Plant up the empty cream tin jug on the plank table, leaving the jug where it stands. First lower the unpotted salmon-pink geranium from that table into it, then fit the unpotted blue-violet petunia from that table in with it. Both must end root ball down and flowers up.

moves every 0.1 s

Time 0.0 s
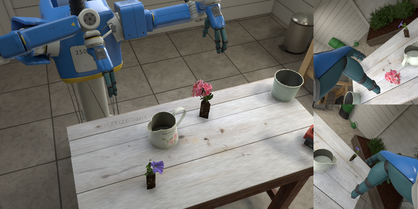C545 R457672447500600500539500408096t515488623i521606624m504606625e371630435 L554659490500600500461500592096t515512623i521394624m504394625e550668571

R498499501 L498498501
Lm500502500
Li498500500m500519499
Li496500500m500544485
Li495500500m501554462
Lm502539457
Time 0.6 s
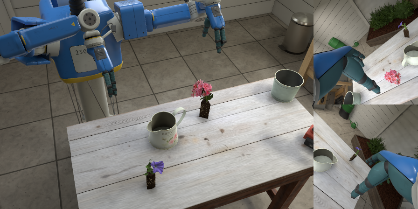C545 R457672448500600500539500408096t515488623i521606624m504606625e371630435 L554659490500600500461500592080t515512623i517394624m505440608e550667571

Li498500500m502516470
Lm501504488
Lm500501493
hold
B499503497
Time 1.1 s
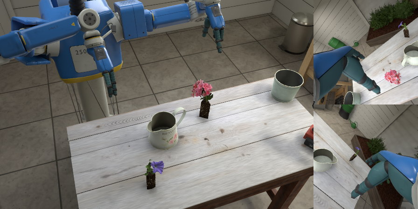C545 R457672448500600500539500408096t515488623i521606624m504606625e371630435 L554658490500600500461500592072t515512623i516395624m506456575e550667571

B498511490
R500498501 B497522480
B495533469
B494543461
B493552454
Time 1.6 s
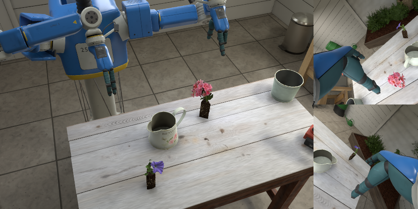C545 R458672450500600500531500405096t515488623i521606624m504606625e373630447 L559658484501600501469500595072t515512623i516394624m506456575e563668566

B493558447
B492562442
B492563441
B492565440
B493563441
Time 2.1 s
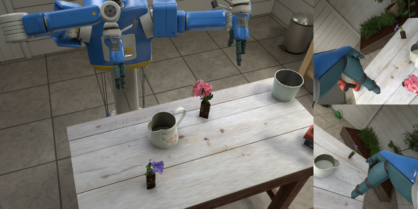C545 R468672459500600500509500400096t515488623i521606624m504606625e382630473 L573658470500600500491500600072t515512623i515394624m506456575e594667548

B493560445
B493555449
B494548455
B495540463
B496530473
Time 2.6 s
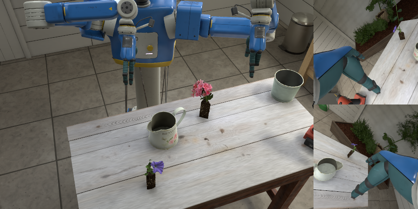C545 R477672463499600500491500400096t515488623i521606624m504606625e394630494 L583659455500600500509500600072t515512623i515394624m506456575e617667528

B497518482
B498508492
hold
hold
hold
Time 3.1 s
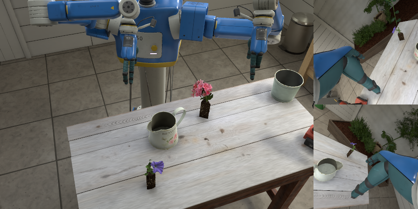C545 R477672464500600500488500401096t515488623i521606624m504606625e396630497 L582658452500600500513500599072t515512623i515394624m506456575e620667524

L502500500
hold
hold
hold
hold
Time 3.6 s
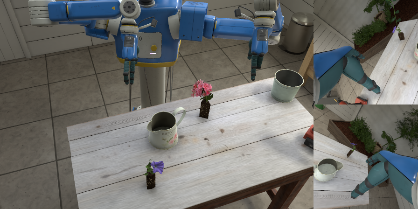C545 R478672464500600500488500401096t515488623i521606624m504606625e397630497 L584659452500600500512500599072t515512623i515394624m506456575e620668524

hold
L497505503501502502500t500496501i500504501e501504503
L496513505502504505500t500488501i500511501e502510506
Re500501499 L496523507504506508500t500487501i500513501e502523505
L494530508505508510500t500487500i500513500
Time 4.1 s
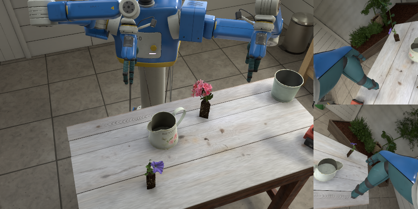C545 R478672464500600500488500401096t515488623i521606624m504606625e397630497 L582664454493600504518497598056t515502624i516406625m506456575e621673526

L493535509506509511500t500488500i500513500e499536504
L492536510506510512500t500496500i500504500e500531512
L492537510506510513500t500485499i500515499m500500498e499531514
L492537510506510513500t500496500i500504500m500500499e496533510
L492537510506510512500t501483498i501517498m500500498e493535506
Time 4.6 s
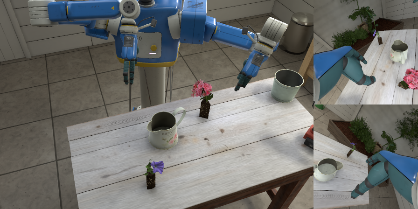C545 R478672464500600500488500401096t515488623i521606624m504606625e397630497 L578685459473595518536493593031t515486624i515423625m506456573e620691531

L492537509506510512500t500502500i500496500m500500501
L492537509506510512500
L491537510506510512500i499491501
L491537510506510512500
L492537510506510512500
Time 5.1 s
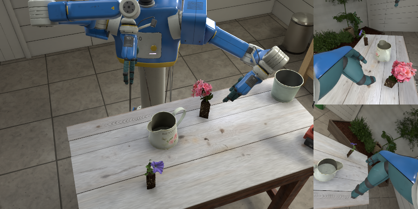C545 R478672464500600500488500401096t515488623i521606624m504606625e397630497 L573705464457584534555494583034t515487624i515419625m506456574e615709535

L492538510507510512500
L491538509507510512500
L491535508506509511500e493511505
L492531508505508510500e497505505
L495523507503506507500
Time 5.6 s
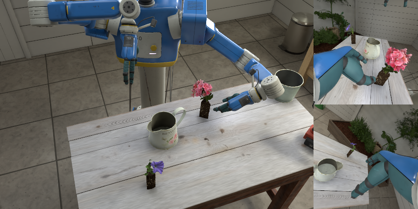C545 R478672464500600500488500401096t515488623i521606624m504606625e397630497 L568725469448568552569498572035t515487624i515419625m506456574e610717538

L496515505502504505500
L497506502
hold
hold
L499498502
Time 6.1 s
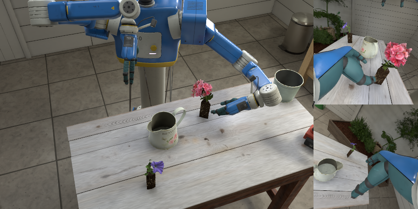C545 R478672464500600500488500401096t515488623i521606624m504606625e397630497 L567729470447564555572500569035t515487624i515419625m506456574e608720538

L498499503
L494500507500501500500
L488501513
L484502517500501500500
L482503520500501500500t500494500i500505500
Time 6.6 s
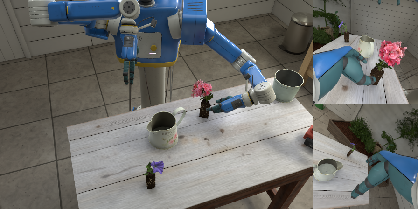C545 R478672464500600500488500401096t515488623i521606624m504606625e397630497 L562730476448564556573500568035t515487624i515419625m506456574e608721542

L483503519
L485503517i500505500
L488503513t499500500i500501500
L492502508t500496500i500505500m500500499
L496500504t500498500i500503500m501500500
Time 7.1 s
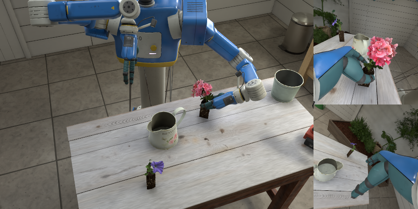C545 R478672464500600500488500401096t515488623i521606624m504606625e397630497 L556733482448564556573500568025t515481624i515426626m506456574e606724549

Lt500497500i500504500
Lt500501500i500501500m500500501
Lt500496499i500505499m499500500
Lt500496500i500505500
hold
Lt500497500i500504500
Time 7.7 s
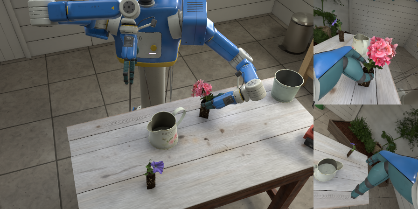C545 R478672464500600500488500401096t515488623i521606624m504606625e397630497 L556732482448564556573500568017t515476624i515431626m506457574e606724549

Lt500497500i500505500
Lt500496500i500505500
Lt500499500i500502499
Lt500495499i500506498m500500498
Lt500492498i501508497m501500497
Lt500491498i501508498m501500497
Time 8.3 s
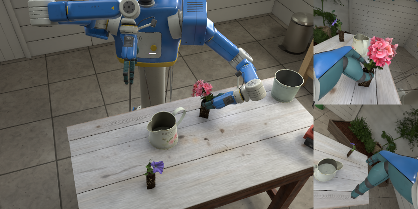C545 R478672464500600500488500401096t515488623i521606624m504606625e397630497 L556732482448564556573500568014t515475624i515435625m506456572e606724549

Lt500490498i501509498m500500497
Lt501490498m500500497
Lm500500497
Lt501490498i502510498m500500497
Lm500500497
Lm500500497
hold
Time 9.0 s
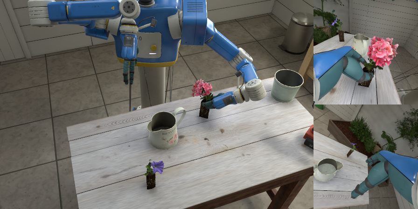C545 R478672464500600500488500401096t515488623i521606624m504606625e397630497 L556732482448564556573500568014t515474624i516435625m507456565e606724549

Lm500499498
hold
L499498502
L499497503
hold
L499498501
hold
